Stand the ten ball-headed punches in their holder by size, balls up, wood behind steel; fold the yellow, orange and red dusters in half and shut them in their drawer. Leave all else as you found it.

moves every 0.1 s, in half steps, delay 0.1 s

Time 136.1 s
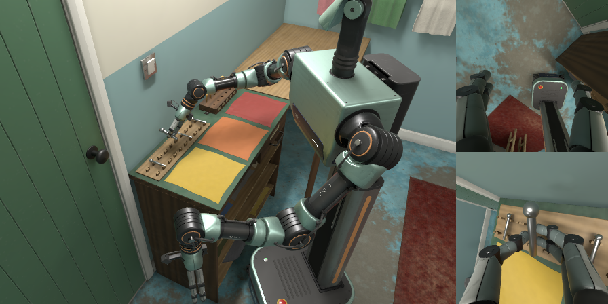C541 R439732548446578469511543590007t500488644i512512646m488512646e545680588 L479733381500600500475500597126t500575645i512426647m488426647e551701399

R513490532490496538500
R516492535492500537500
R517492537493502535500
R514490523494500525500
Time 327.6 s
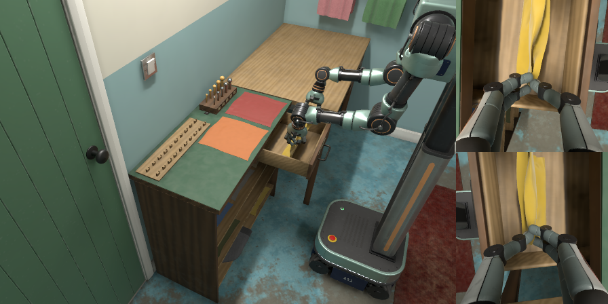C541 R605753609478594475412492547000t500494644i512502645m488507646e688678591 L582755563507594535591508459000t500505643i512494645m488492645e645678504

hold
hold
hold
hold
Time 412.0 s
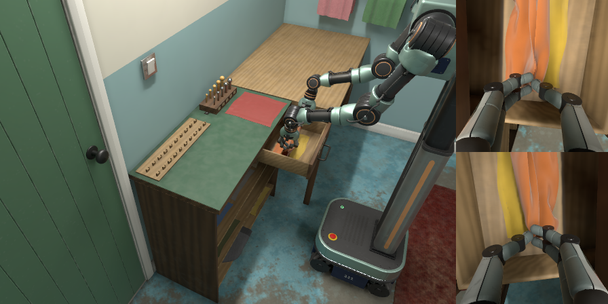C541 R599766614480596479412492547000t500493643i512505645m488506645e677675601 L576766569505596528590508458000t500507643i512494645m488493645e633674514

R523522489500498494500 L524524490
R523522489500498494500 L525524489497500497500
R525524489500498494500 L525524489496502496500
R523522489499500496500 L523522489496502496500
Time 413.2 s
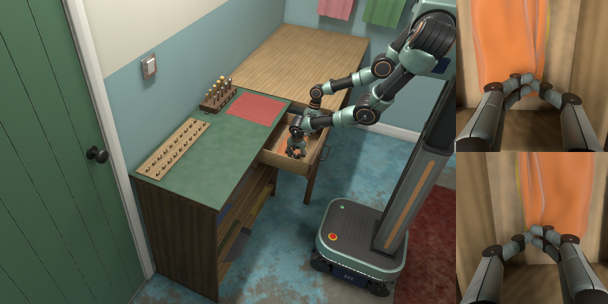C541 R609778609489597478410500544000t500493643i512505645m488506645e677674601 L586778563511597522590500456000t500507643i512494645m488493645e633674514

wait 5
L503496497500502497500
R503498497500500497500 L503492497500502494500
L503490497499502493500
R501496499499498496500 L504488499496502490500
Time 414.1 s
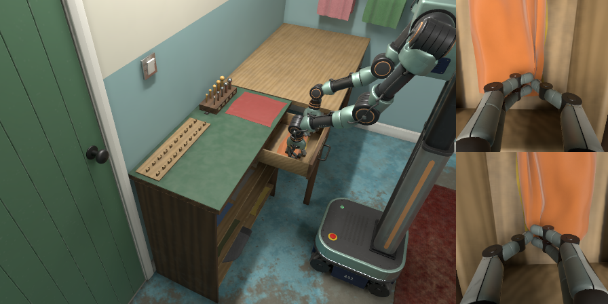C541 R609778609490597478410501544000t500493643i512505645m488506645e676674601 L586777563513597522589498455000t500507643i512494645m488493645e633674514

R504496499500498494500 L507486496494504489500
R504496499500498492500 L507482496493504487500m500505498
R503496497500498492500 L510484496491504489500
R501496499501498493500 L510486496493502490500
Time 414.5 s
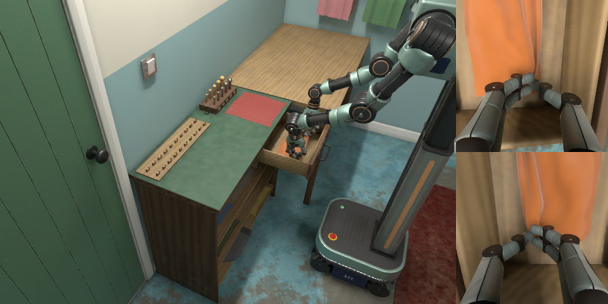C541 R610777609495597477410505543000t500493643i512505645m488506645e674673602 L588775562521596517588489453000t500506643i512496644m488493645e630673516

R504496499503500491500 L511488497493502490500
R506496497501500490500 L511486494493504490500
R504496496501498490500 L514486494494504492500
R503496497503498491500 L514488494496502493500
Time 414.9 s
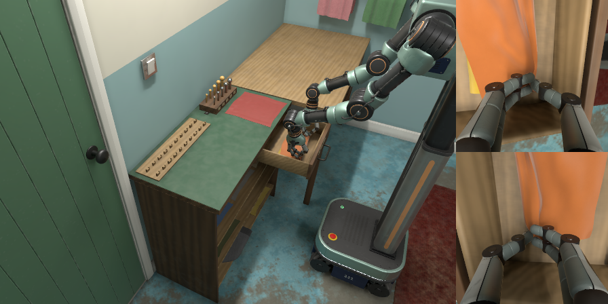C541 R610777609501598478410511543000t500493643i512505645m488506645e671672602 L590772561528595511586480452000t500506643i512496644m488493645e628672517

R501494499504498493500 L514490494496502493500t500495498
R503496497504500493500 L511492494497502494500
R503496497504500493500 L510494496
R503496497504500496500 L508496497499500499500
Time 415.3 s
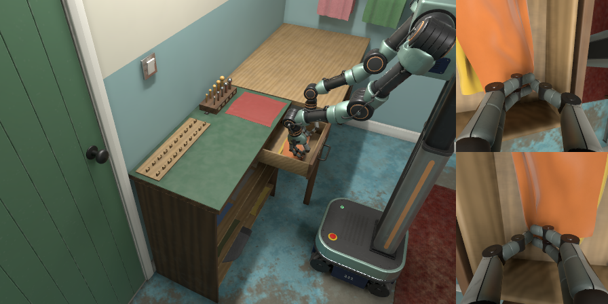C541 R611777608507598481411514542000t500493643i512505645m488506645e667670603 L592771560532594509584476452000t500506643i512496644m488493645e628672518

R504498499503500497500
R503498500501500499500
hold
hold
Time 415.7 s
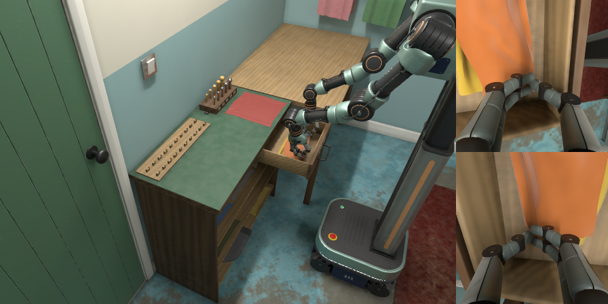C541 R611777608509598482411516542000t500493643i512505645m488506645e666669603 L593771560533594508584475452000t500506643i512496644m488493645e629672517

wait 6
Rt500505498i500496499m500496498 L501496499i500502500
R501496499t500500499i500501500m500501500 Lt500501500i500497501m500501500
R500494500t500493501i500508501m500507501 L501496499t500508502i500490502m500493501
Rt500492502i500508501m500508501 L500496500t500509502
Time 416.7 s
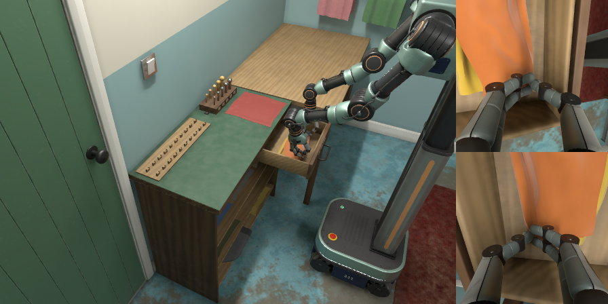C541 R611777608509598482411516542000t500493643i512506645m488506645e665669603 L593771560533594508584475452000t500506643i512496644m488493645e629672517

Rt500489502i500511501m500511501 L500494500t500512502i500489502m500489501
R500496500t500494501i500506501m500506501 Lt500506501i500495501m500495501
R500494500t500495501i500506501m500505501 L500496500t500505500i500495500m500495500
R500492500t500496500m500504500 L500496500t500504500i500496500m500496500
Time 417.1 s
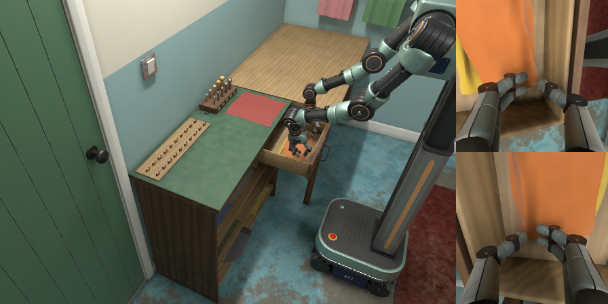C541 R610776608509598482411516542016t500483645i512516646m488516646e665669603 L592770560533594508584475452016t500517645i512484647m488484646e629672517

R501488501494500503500t500497500i500503500 L500488500507498501500t500503500
R501482501489500506500t500498500i500503500m500503500 L501480499514498503500t500502500i500497500m500497500
R503472503487500507500i500502500 L500472497516496507500t500501500
R499462501489500509500t500498500 L499464499514496511500t500501500i500498500m500498500
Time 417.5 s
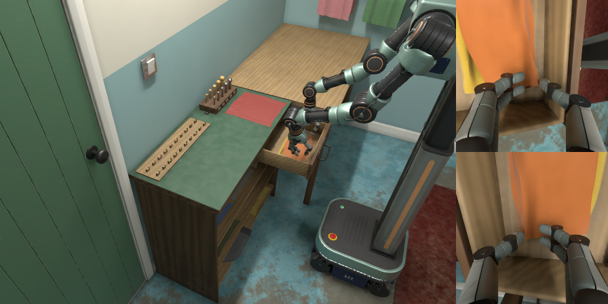C541 R610774609507597479410516542023t500479645i512520646m488520646e668670603 L592768561532594513585478451024t500521645i512481646m488480646e632674515

R494454503490500510500i500501500 L493458501511494514500t500501500
R490448504492502511500i500501500m500501500 L486456506510494513500t500502500
R487446507497504511500i500501500 L477458511510496510500i500499500
R485446510500504511500t500498500i500502500m500502500 L469462514510496510500t500502500i500498500m500498500
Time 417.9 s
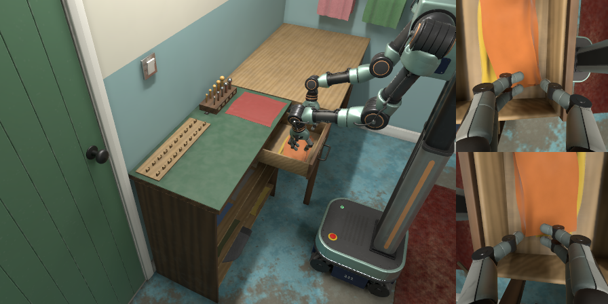C541 R608765609500596472410512541026t500477645i512521647m488521647e675674601 L590760561523595522588489453027t500522645i512479646m488479646e641677510

R479446510501502513500 L461464517509496508500
R477448511500502514500i500502500m500502500 L458464520506498508500i500498500
R475448511499504513500 L456462521504498507500t500501500
R476452513499504510500t500499500i500501500m500502500 L461462520503498506500t500501500m500499500
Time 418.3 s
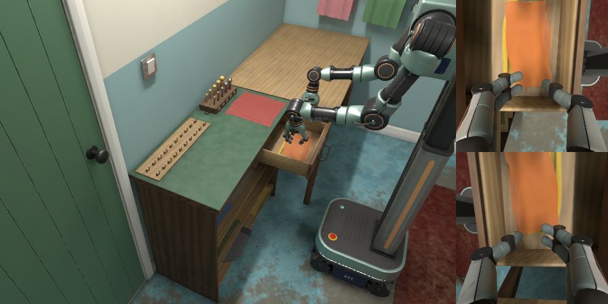C541 R605756611492596473410505543030t500476645i512523647m488522647e680676598 L584754564518594528589497455030t500524645i512477647m488477646e639677511

R472454514i500501500 L462462519501498504500t500501500i500499500
R472454514500500503500t500498500i500502500 L462460519t500502500i500498500m500498500
R468456516501500501500m500501500 L463462517501498501500
R468458516503500503500m500501500 L465464516500500503500m500498500
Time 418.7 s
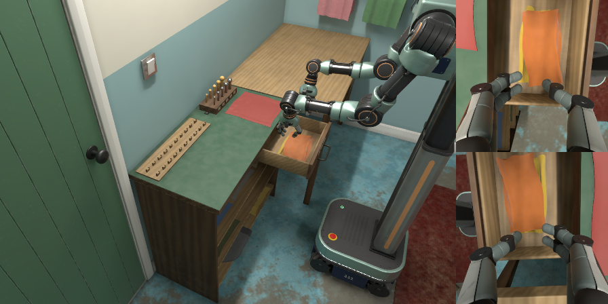C541 R598745615486595472411499545033t500475645i512524647m488524647e679675600 L574745569514595529590501456033t500525645i512476647m488476646e634675513

R465460516t500499500m500501500 L463462517499500504500t500501500
R463460517504502501500t500499500i500501500m500502500 L463460520496500504500t500501500i500499500
R459462519507502499500 L465462519494498506500m500499500
R459464519508500497500t500498500i500502500 L465464519492500506500t500502500i500498500m500499500
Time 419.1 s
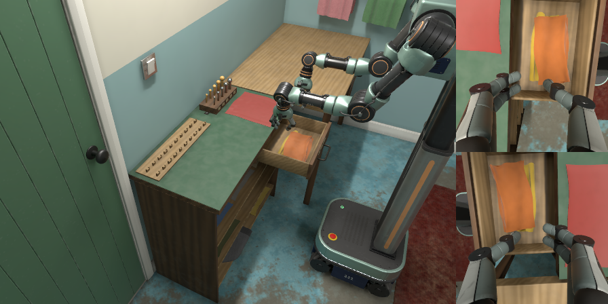C541 R591737618484595475411497545035t500473645i512526647m488526647e673673602 L566738573512595529590502456036t500527645i512474647m488474647e628672517

R462468516510500496500t500499500 L468466516493500504500t500501500m500499500
R468474513508500497500t500498500m500501500 L475472514493500504500t500502500m500498500
R476480510508500497500t500499500i500501500 L483480509493500504500t500501500i500499500
R484486507508500497500 L489484506493500504500m500499500
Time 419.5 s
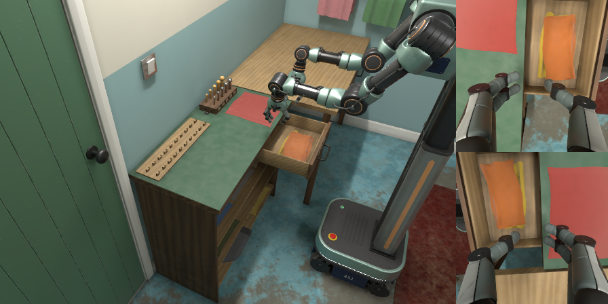C541 R583731622487597480411497545038t500472645i512527647m488527647e665668604 L559732577508597524590503456039t500528645i512473647m488473647e623668522

R493492501 L494488503
R500496500503500500500
hold
R501498499
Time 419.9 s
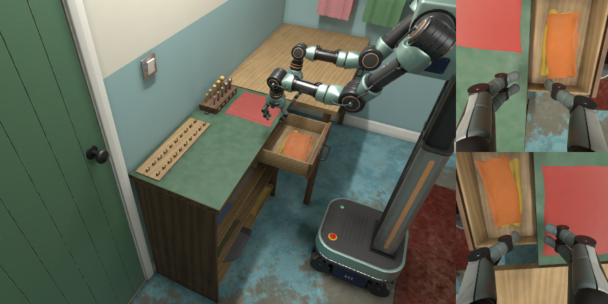C541 R580730623488598484411497545039t500471645i512528647m488527647e662667604 L557730578507598520590503456040t500529646i512472647m488472647e622667524

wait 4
L501498499
hold
B507502495
B520504486
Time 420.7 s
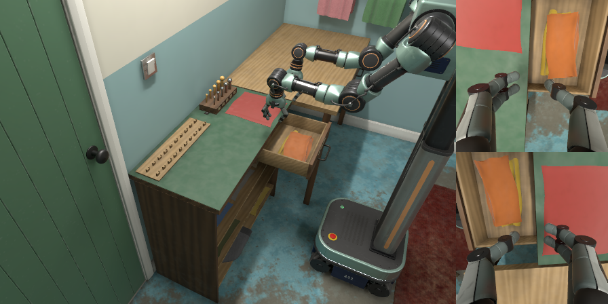C541 R580730623488598484411496545039t500471645i512528647m488527647e662667604 L557730578506598520590503456040t500529646i512472647m488472647e622667524

B535507475
B545509469
B548510467
B546510468
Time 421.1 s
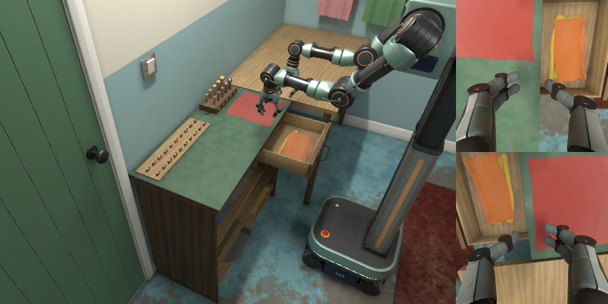C541 R575729633487598485414496550039t500471645i512528647m488527647e654666609 L549729589507598520587504451040t500529646i512472647m488472647e609666531

B538508473
B523505483
hold
hold
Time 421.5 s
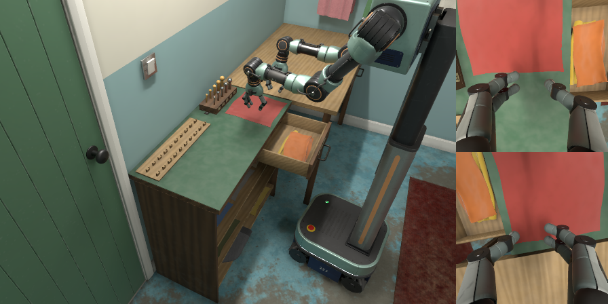C541 R564731647487598486418497557039t500471645i512528647m488527647e644667616 L536731604510598519583503445040t500529646i512472647m488472647e594667542

hold
hold
hold
hold
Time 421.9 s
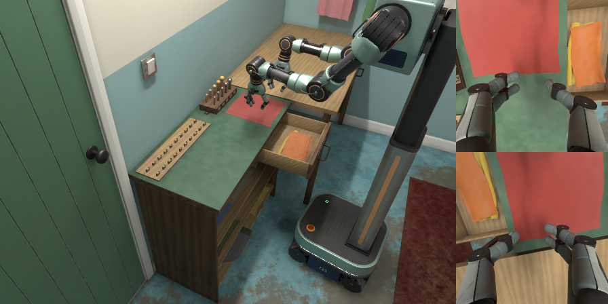C541 R567729646486598486418496557039t500471645i512528647m488527647e644667616 L538729604509598520583504444040t500529646i512472647m488472647e594667542

R499498501
hold
hold
hold
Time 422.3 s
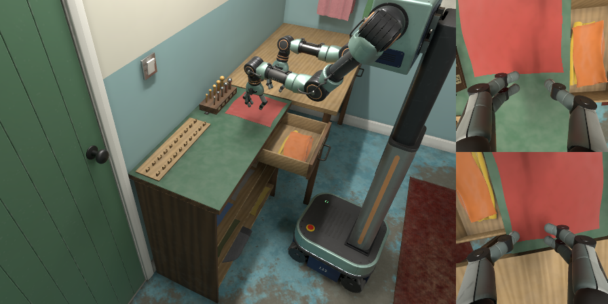C541 R566730647486598486418497557039t500471645i512528647m488527647e644667616 L537730604509598519583503444040t500529646i512472647m488472647e593667542

R499496501t500498500i500502500m500503500 L499496501t500502500i500498500m500498500
R493494507501498499500t500495500i500505500m500506500 L496494504499498501500t500505500i500495500m500495500
R490492513504496499500 L494492509499496501500
R490490513506496497500 L494490511499496501500
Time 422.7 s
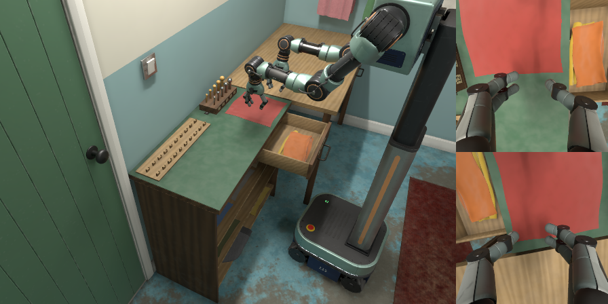C541 R565729647486598486417496556044t500469645i512530647m488530647e643666617 L537729605509598519583503445044t500531646i512470647m488470647e593666542

R487486516506496497500 L494486514499496501500
R485482518506494497500 L493482516496494501500
R482482521507494496500 L490482518496494501500
R482484521507494496500 L489482517496494501500
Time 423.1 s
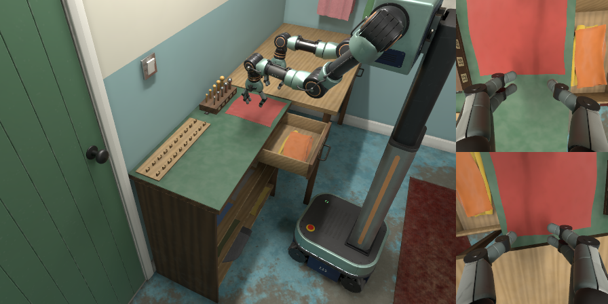C541 R563727651489599490415496553049t500466645i512533647m488533647e639663619 L535727608507598518585503448049t500534645i512467647m488467647e592664545

R480482523507494496500 L489482517497494503500
R482484521507494496500 L490482518496494504500
R482482521508494497500 L492482517496492504500
R483482520508494497500 L492482517496494501500
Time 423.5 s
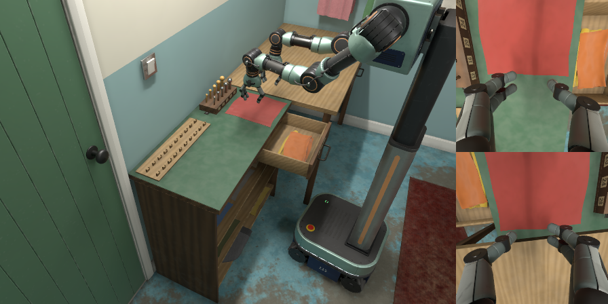C541 R558724656493600494413497549049t500466645i512533647m488533647e634657623 L532724611505599515587503451050t500534645i512467647m488467647e589660549

R486484517507494496500 L492484514499494501500
R489486514506494497500 L493488513499496501500
R492490511504496499500 L496492507499496501500
R496492507 L497492506499498501500
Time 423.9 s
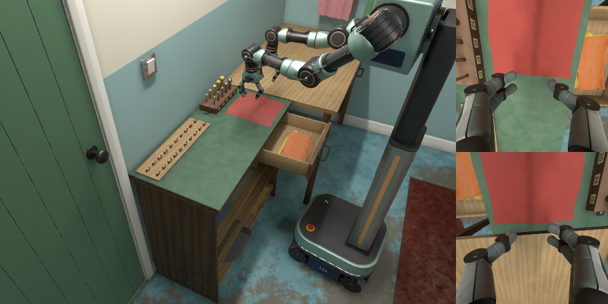C541 R555722660496600499411497545049t500466645i512533647m488533647e629651626 L530722615503599513589503455050t500534645i512467647m488467647e587657552

R500494503 L500492503499498501500
hold
hold
R501498499501500499500
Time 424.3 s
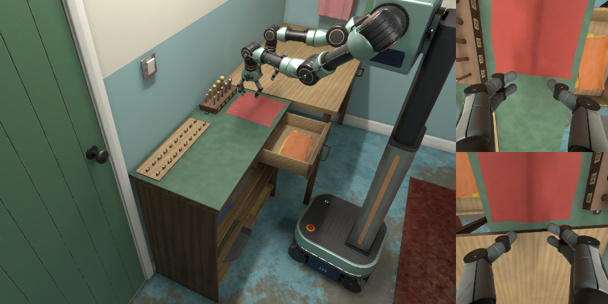C541 R554721661496600500411496545049t500466645i512533647m488533647e628650627 L530721616502599512590503456050t500534645i512467647m488467647e586656553

hold
hold
L503500497
R504504496e499506501 L503506497e494504500
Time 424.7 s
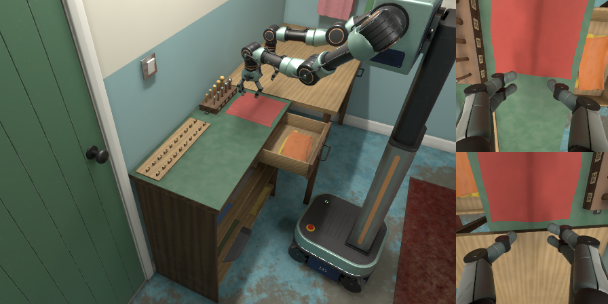C541 R554721661497600500411497545049t500466645i512533647m488533647e627649627 L530721616502599512590503456050t500534645i512467647m488467647e586656553

R504518496e497520503 L501520499e493518501
R504536499e497534503 L501536499e493534501
R501548499e496538507 L501548499e493540501
R501554499e496538507 L501554499e493542501
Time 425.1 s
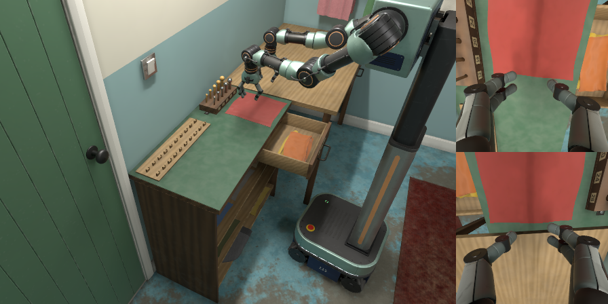C541 R554725661496600500411497545049t500466645i512533647m488533647e628653627 L530725616502599512590503456050t500534645i512467647m488467647e586660553

R501550499e496538504 L501550499e493540501
R504546499e497540506 L503546497e494542500
R504542499e497538506 L503542497e496540501
R504542499e496538504 L503542497e496540501
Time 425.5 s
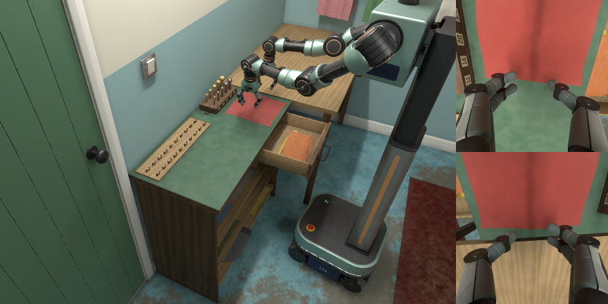C541 R554736661497600500411497545049t500466645i512533647m488533647e627662627 L530736616502599512590503456050t500534645i512467647m488467647e586669553

R501542499e496538504 L501542499e493540501
R501538499e497540503 L501540499e496542501
R503530497e500544500 L501532499e499542501
R503518497e500532500 L503518497e499530501
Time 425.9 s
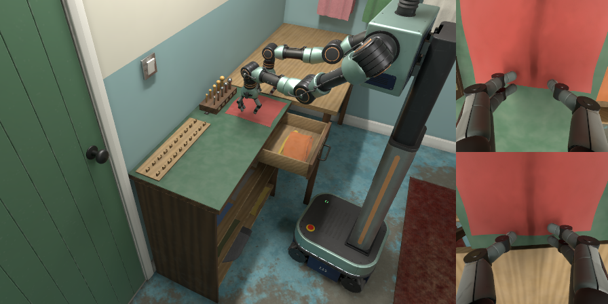C541 R554745661496600500411497545049t500466645i512533647m488533647e627672627 L530744616502599512590503456050t500534645i512467647m488467647e586678553

hold
hold
hold
R504498499
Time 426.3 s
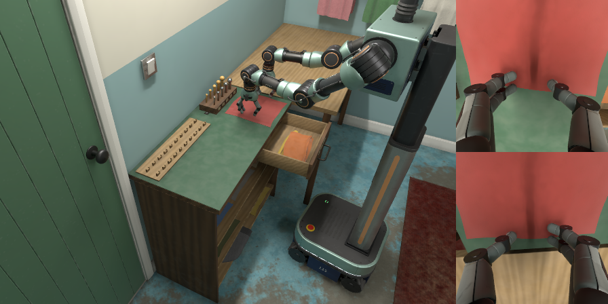C541 R554748661496600500411497545049t500466645i512533647m488533647e628676627 L530748616502599512590503456050t500534645i512467647m488467647e586683553

hold
hold
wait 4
R501502499 L503502500
R501506499 L503506500497500500500
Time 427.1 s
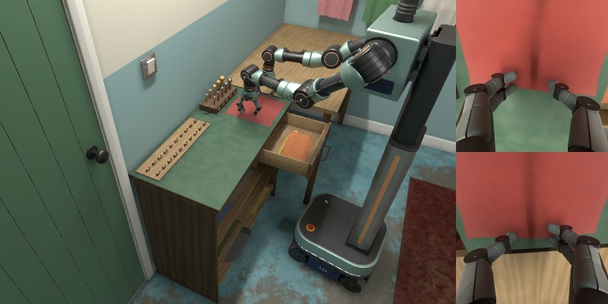C541 R554748661496600500411497545049t500466645i512533647m488533647e628676627 L530748616502599512590503456050t500534645i512467647m488467647e586683553

R503510500 L503510500496500501500
R503512500501500499500 L501512499494500503500
R503514500 L501514499494500503500
R501514499500500497500 L501512501494500503500
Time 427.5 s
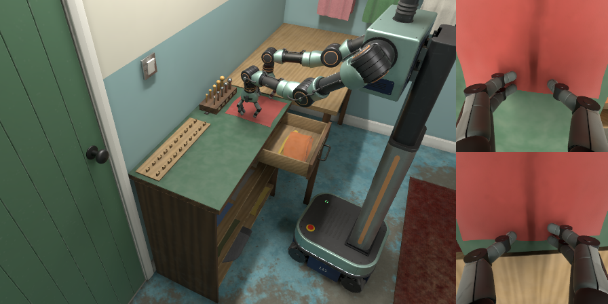C541 R554751661497600501411497545049t500466645i512533647m488533647e627675628 L530751616501600509590503456050t500534645i512467647m488467647e585682554

R501512499500500497500 L503510500496500501500
R501506499 L501508499496500501500
hold
Rt500503500i500498500m500498500
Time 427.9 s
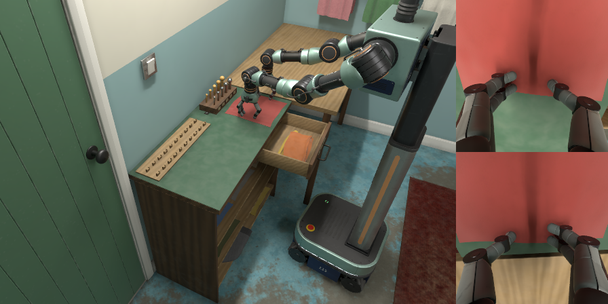C541 R554752661499600501411499545050t500465645i512533647m488533647e624670630 L530752616500600506590502456050t500534645i512467647m488467647e584679556

R504506499t500505499i500496499m500496499 Lt500494499i500505499m500504499
Rt500511498i500491498m500491498 Lt500489498i500509499m500508499
Rt500515497i500489498m500488498 Lt500485497i500511498m500511498
Rt500515497i500491498m500489498 Lt500486497i500510498m500511498
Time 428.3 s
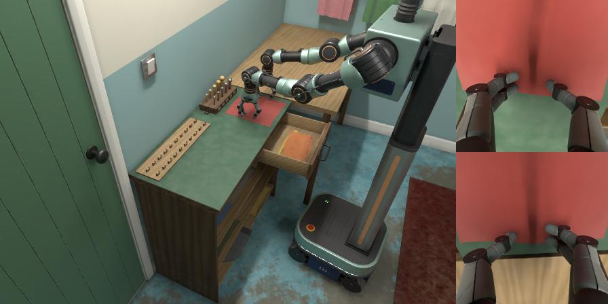C541 R554752661499600500411499545043t500468645i512527645m488528646e624670630 L530753616500600506590502456039t500528644i512473646m488471646e583679556

Rt500514497i500493499m500491499 L501502499t500489497i500509498m500511498
Rt500512498i500493499m500492499 L501502499501500501500t500492499i500507499m500510499
Rt500509498i500493499m500492499 L504500499i500506499m500508499
Rt500506499i500494499m500492499 Lt500496500i500505500m500507499
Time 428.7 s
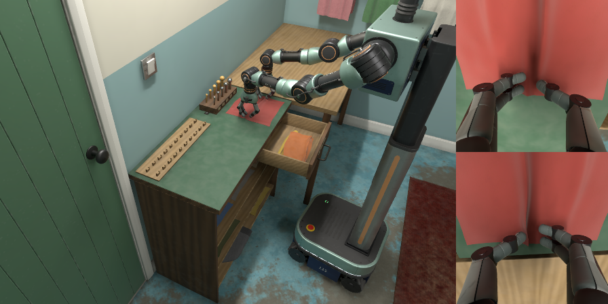C541 R553753662498600501411498545018t500484642i512517644m488520644e624670630 L529753616499600506590503456016t500515642i512483644m488480644e584679556

R510502496500500500500t500505500i500495500m500492499 Lm500506500
Ri500496500m500493499 Lt500497500i500504500m500505500
R507500496500500500500t500504500i500496500m500494499 L504500496500500500500
Rt500504499i500496499m500493499 Lt500497500i500505500m500504500
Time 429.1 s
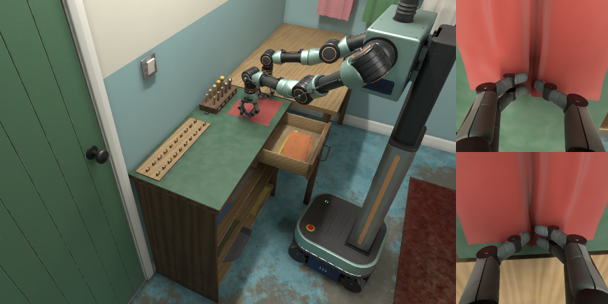C541 R553753662498600501411498545007t500489642i512512644m488514644e624671630 L530753617499600507590504456009t500512642i512486645m488486644e584680556

R506500497t500504499 Lt500495499i500506499m500505499
R504500499501500501500t500504499i500496499m500496500 L503500497499500501500t500495498i500507498m500506498
Rt500504499i500495499m500496499 Lt500494498i500507498m500507498
Rt500505499i500495499m500496499 Lt500495499
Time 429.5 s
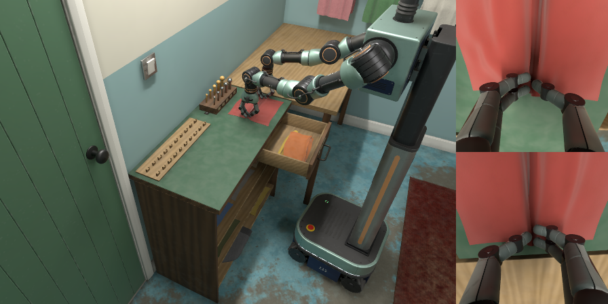C541 R553753662498600501411497545001t500491641i512510644m488509644e625672629 L530753616499600506590504456000t500508641i512491644m488490644e585680556

Ri500495499m500496499 Li500504499
R506500497500500503500i500495499m500496499 Lt500496499i500503499m500505499
Rt500506498i500494498m500495499 Lt500495499i500503500
Li500503500m500506499
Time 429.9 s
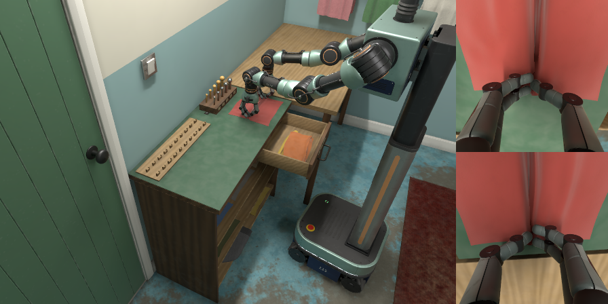C541 R554753661496600502411496545000t500492642i512509644m488508644e626673629 L530753616498600506590504456000t500506642i512495643m488492644e585680556

Ri500494498 L500500497t500495498i500504499
Rt500506498 Lt500494498i500504499m500507498
Li500504499
Ri500494498m500495498 Lt500493497m500507497
Ri500493498m500494498 Li500504499m500508497
Rt500507497
hold
Lt500492497i500504498
Rm500494498 Lm500508497
hold
Lt500492496i500505498
Lm500509497
Ri500493497
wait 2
L504498496504500501500t500493497i500504499m500508497
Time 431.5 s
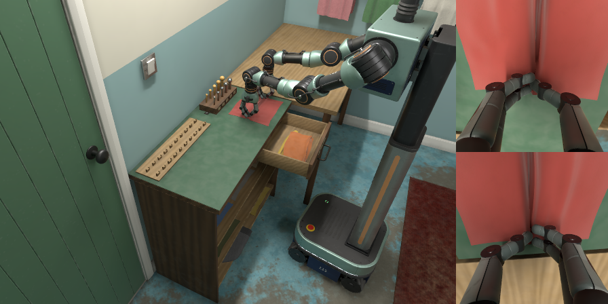C541 R554753661496600502411496545000t500492643i512508645m488507644e626674628 L530752616498600506590504456000t500505643i512497644m488493646e585680556

L507494496506500503500t500499499i500499500m500503498
L507490496506500503500t500509502i500489502m500493501
L504488499i500490502m500493501
L501488499t500515502i500486502m500486502
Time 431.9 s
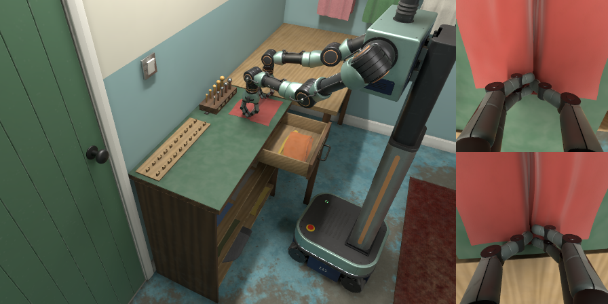C541 R553753661496600502411496545000t500492643i512508645m488507644e626674628 L531752616497600509590507456000t500506643i512494645m488494645e588683554

L500492500499500499500t500506501i500494501m500494501
Lt500509500i500491500m500490500
L501496499499500499500t500504500i500496500m500496500
L501498499t500507500i500493500m500493500
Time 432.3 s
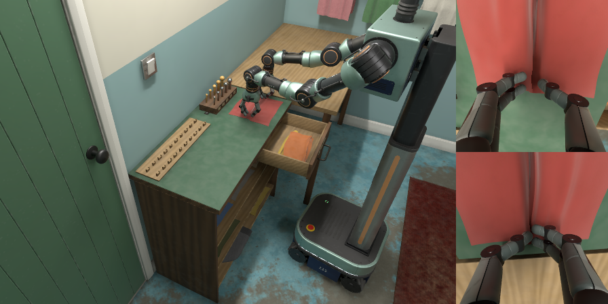C541 R553753662496600502411496545000t500492643i512508645m488507644e626674628 L530750616497600509590506456020t500519645i512482646m488482647e588683554

L501500499
L501504499i500496500
L501506499
L501506499
